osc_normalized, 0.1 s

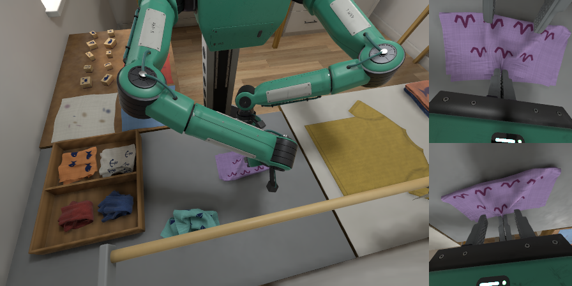R 542 -47 80, -42 -1 -91, 0 -100 1, 50. L 463 -46 29, 42 0 -91, 1 -100 1, 2. Base. Camera 826 -283 719, -50 15 -85, 24 97 3

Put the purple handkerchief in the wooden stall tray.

[0.000, 0.000, 0.000, 0.000, 0.000, 0.000, 0.09, 0.001, 0.002, 0.032, 0.000, 0.000, 0.000, 1.00, 0.000, 0.000, 0.000]
